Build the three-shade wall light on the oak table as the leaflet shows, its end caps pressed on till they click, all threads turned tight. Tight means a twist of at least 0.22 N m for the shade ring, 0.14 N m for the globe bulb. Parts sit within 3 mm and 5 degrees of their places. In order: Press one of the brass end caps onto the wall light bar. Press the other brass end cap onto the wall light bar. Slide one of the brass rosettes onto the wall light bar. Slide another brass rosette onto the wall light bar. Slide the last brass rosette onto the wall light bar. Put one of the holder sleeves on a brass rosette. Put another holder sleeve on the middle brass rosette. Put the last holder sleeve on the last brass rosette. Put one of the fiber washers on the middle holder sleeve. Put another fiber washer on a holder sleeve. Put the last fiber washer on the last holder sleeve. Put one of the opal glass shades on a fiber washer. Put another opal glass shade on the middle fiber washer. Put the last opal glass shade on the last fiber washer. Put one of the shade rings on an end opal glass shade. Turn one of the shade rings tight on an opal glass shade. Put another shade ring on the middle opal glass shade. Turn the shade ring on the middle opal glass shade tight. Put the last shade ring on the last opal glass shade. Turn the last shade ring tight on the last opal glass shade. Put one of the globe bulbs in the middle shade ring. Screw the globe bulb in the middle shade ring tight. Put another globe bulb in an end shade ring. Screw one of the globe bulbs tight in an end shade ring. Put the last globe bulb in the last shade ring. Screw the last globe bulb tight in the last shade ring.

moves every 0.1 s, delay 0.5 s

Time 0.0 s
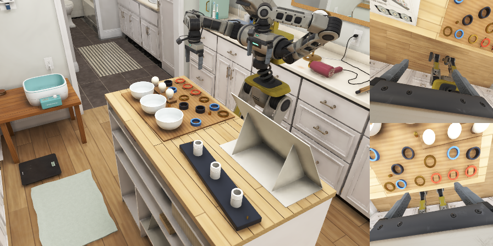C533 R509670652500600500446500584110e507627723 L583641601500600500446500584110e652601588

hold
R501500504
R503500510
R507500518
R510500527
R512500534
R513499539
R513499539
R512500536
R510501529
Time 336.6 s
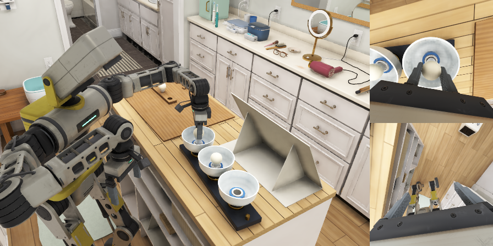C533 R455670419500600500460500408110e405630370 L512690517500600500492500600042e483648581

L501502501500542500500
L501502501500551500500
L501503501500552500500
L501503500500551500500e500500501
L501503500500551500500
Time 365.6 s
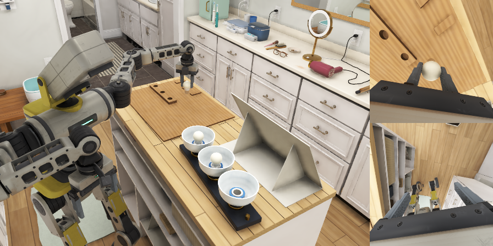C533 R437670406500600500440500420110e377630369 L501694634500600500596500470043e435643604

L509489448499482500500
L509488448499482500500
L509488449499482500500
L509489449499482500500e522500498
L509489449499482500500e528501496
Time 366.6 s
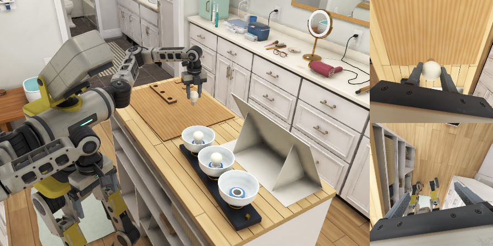C533 R437670406500600500440500420110e377629369 L509682581501600500594500533043e441639603

L511489452500483500500
L508492466500488500500
L505496481499493500500
L502498488499495500500
L502498489500495500500
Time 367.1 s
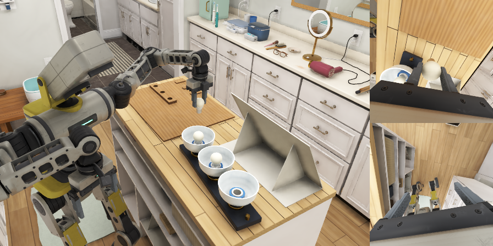C533 R437670406500600500440500420110e377630369 L514676553500600500578500562043e461639598

L503498488500496500500
L503498488500496500500
L503499488500496500500
Re500500501 L503499488500496500500e508499492
L504498482500494500500e511496488
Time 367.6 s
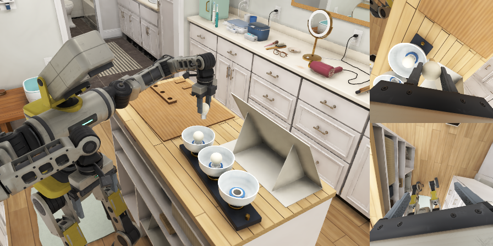C533 R437670406500600500440500420110e377630369 L518672537500600500564500577043e477646589

Re499499500 L508497466500488499500e522495477
L512499453500484500500e530496465
L514499448500482500500e530497460
L513500448500482500500e526493459
L513500449500482499500e521486460
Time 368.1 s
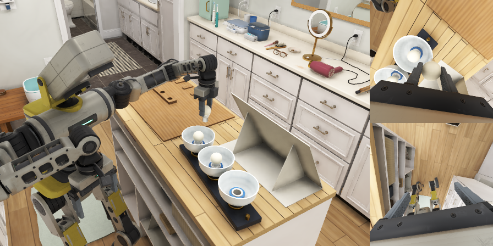C533 R437670406500600500440500420110e377630369 L519672530500600500558500581043e483648584

L513500448500482499500e517480459
L514500448499482500500e514482458
L514500449499482500500e511482456
L515500449499482499500e508485454
L515501449500482499500
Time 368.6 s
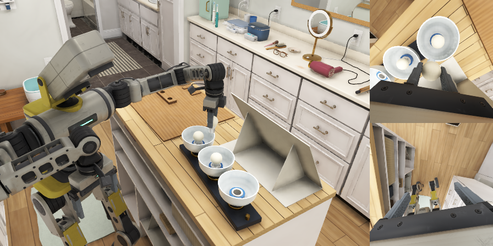C533 R437670406500600500440500420110e377629369 L525671506500600500533500594043e497645566

L515503449500482500500
L515505449499482500500
L516507449499482499500
L515512454499484499500
L511521465500488500500
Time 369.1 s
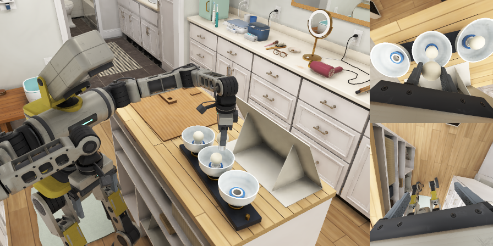C533 R437670406500600500440500420110e377629369 L533671478500600500499500600043e504636541

L507526478500492500500
L504524489499496500500
L502518497
L501509500
hold
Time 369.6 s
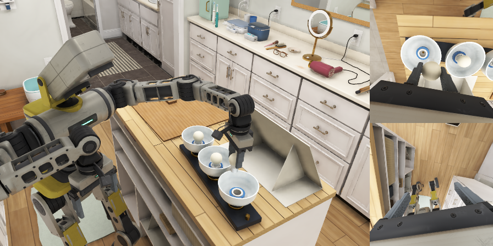C533 R437670406500600500440500420110e377629369 L541673451500600501466500594043e502634510

hold
hold
hold
hold
hold
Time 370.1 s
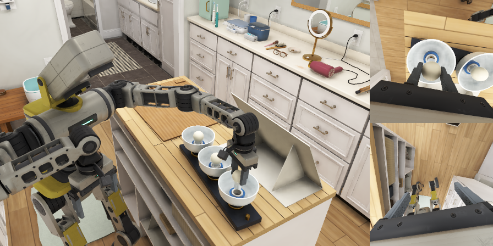C533 R437670406500600500440500420110e377629369 L543684445500600500459500591043e501639503

hold
hold
L500500501
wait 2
L499500500
hold
L500501500
L501506500
L502514501
L502516501
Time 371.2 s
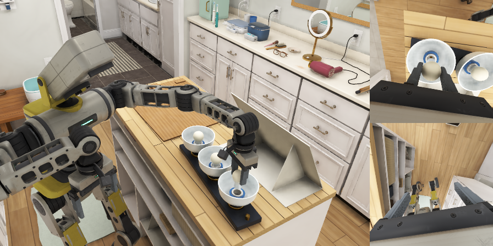C533 R437670406500600500440500420110e377629369 L543684445500600500459500591043e501639503

L500513501
L499510500
L500509500
hold
L500502501
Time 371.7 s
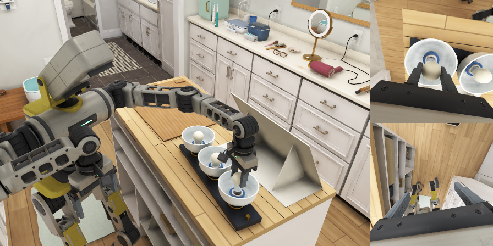C533 R437670406500600500440500420110e377629369 L543688446500600500459500591043e501640504

hold
hold
L500502501500522500500
L500502501500544500500
L500502501500552500500
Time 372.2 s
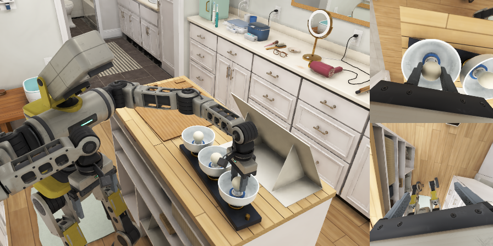C533 R437670406500600500440500420110e377629369 L543691445500600500460500591042e502643504

L500502500500553500500
L501502500500553500500
L501502500500554500500
L501502500500554500500
L501502500500554500500
L500502500500553500500
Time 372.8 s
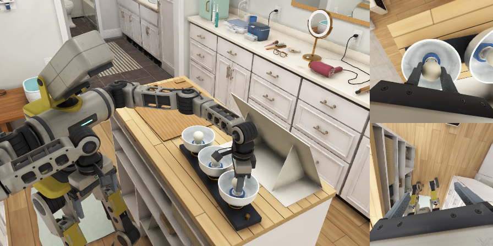C533 R437670406500600500440500420110e377629369 L543692446500600500509500600042e502643504

L500502499500553500500
L500502499500554500500
L500502499499554500500
L500502499499554500500
L500501499500554500500
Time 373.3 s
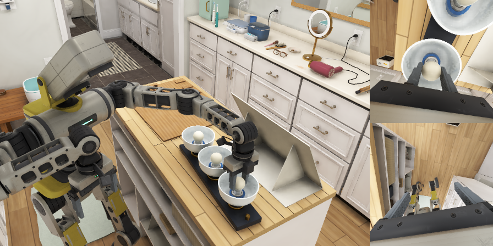C533 R437670406500600500440500420110e377629369 L543692446500600500589500546042e502643504

L500501499500554500500
L499501499500554500500
L499501499500553500500
L499501499500553500500
L499501499500553500500
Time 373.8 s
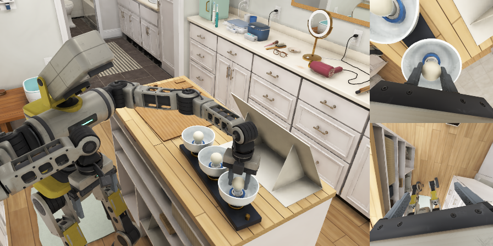C533 R437670406500600500440500420110e377629369 L544692446500600500587500451042e502643505

L499501499500553500500
L498501499500553500500
L498501500500549500500
L498501500500531500500
hold
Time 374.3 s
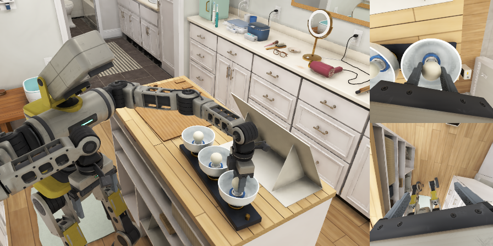C533 R437670406500600500440500420110e377629369 L544692446500600500506500400042e502644504

L499500500500502501500
hold
hold
L498500500500498500511
L498500500500492500500
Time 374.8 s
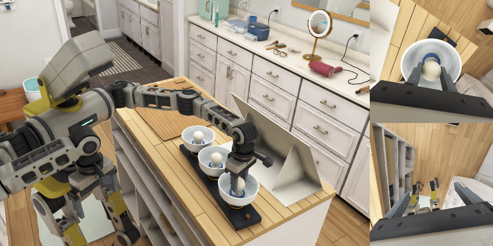C533 R437670406500600500440500420110e377629369 L544692445500600500429500430042e502644504

L499500500500474501500
L501500500500455501500
L501500500500446500500
L500500500500445500500
L500500500500445500500
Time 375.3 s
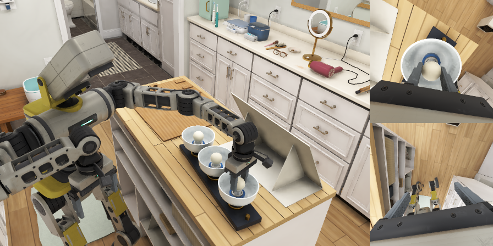C533 R437670406500600500440500420110e377629369 L543692445500600500428500431051e502644504

L500500500500445500500
L500500500500445500500
L500500500500445500500
L500500500500445500500
L500500500500445500500
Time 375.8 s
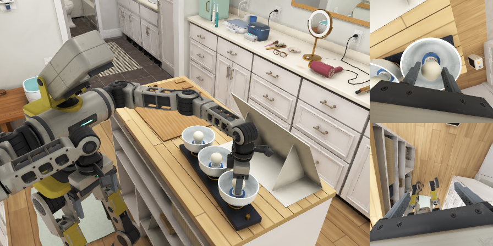C533 R437670406500600500440500420110e377629369 L543692445500600500497500400053e502644504

L500500500500445500500
L500500501500445500500
L500500501500445500500
L500500500500445500500
L500500500500445500500
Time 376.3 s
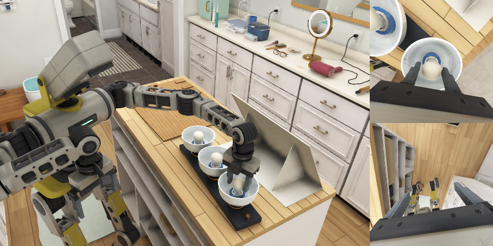C533 R437670406500600500440500420110e377629369 L543692445500600500585500447053e502644504

L500500500500445500500
L500500500500445500500
L500500500500445500500
L500500500500445500500
L500500500500445500500
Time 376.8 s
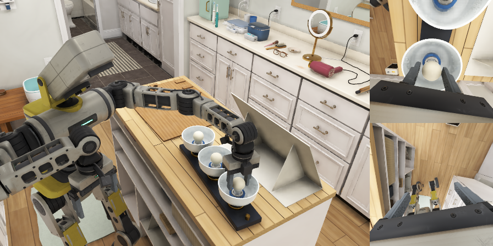C533 R437670406500600500440500420110e377629369 L543692446500600500589500545053e502644505

L500500500500445500500e500496499
L500500500500445500500
L500500500500445500500
L500500500500444500500
L500500500500444500500
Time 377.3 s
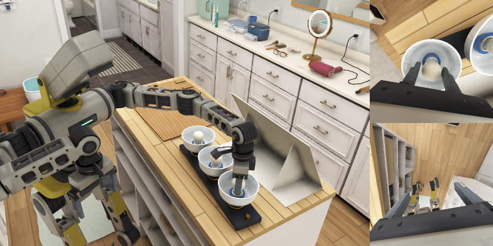C533 R437670406500600500440500420110e377629369 L543692445500600500507500600053e502644505

L500500500500445500500
L500500500500445501500
L500500500500449501479
L500500500500466500500
L500500500500489500500
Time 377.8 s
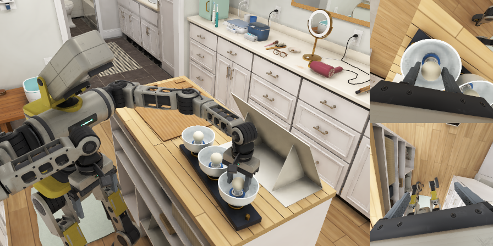C533 R437670406500600500440500420110e377629369 L543692446500600500417500556053e502643505

L499500500500519500500
L499500500500543500500
L500500500500554500500
L499500500500557500500
L500500500500556500500
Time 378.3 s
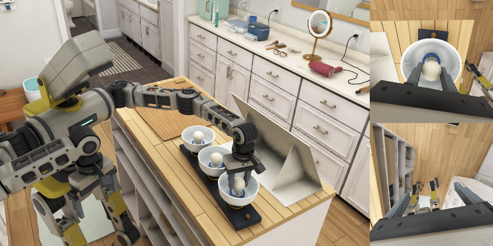C533 R437670406500600500440500420110e377629369 L544692446500600500405500470043e502643504

L500500500500556500500
L499500500500556500500
L499500500500556500500
L500500500500556500500
L500500500500556500500
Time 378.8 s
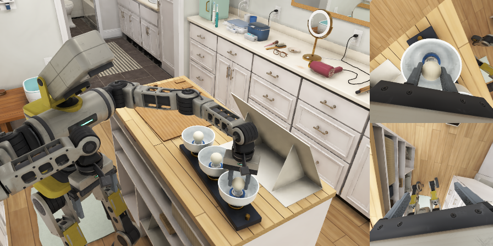C533 R437670406500600500440500420110e377629369 L544692446500600500408500540043e502643504

L500500500500555500500
L499500500500555500500
L499500500500556500500
L499500500500556500500
L500500500500556500500
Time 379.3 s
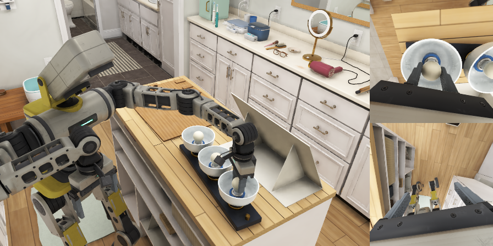C533 R437670406500600500440500420110e377629369 L544692446500600501489499599043e502643504

L500500500500556500500
L499500500500556500500
L499500500500556500500
L499500500500556501500
L499500500500556501500
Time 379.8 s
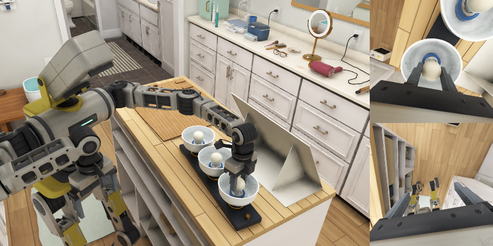C533 R437670406500600500440500420110e377629369 L544693446501600500580499560043e502644505

L499500500500556500500
L499500500500555500500
L499500500500555500500
L499500500500556500500
L499500500500556500500
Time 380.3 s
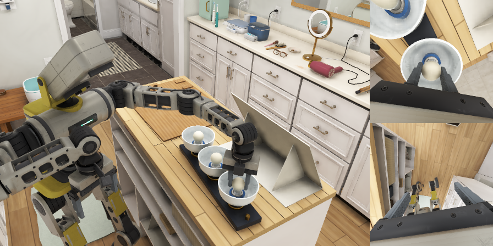C533 R437670406500600500440500420110e377629369 L544693446500600500592500460043e502644505

L499501500500556500500
L499501500500556500500
L499501500500552500500
L499500500500532500500
L499500500500512500500
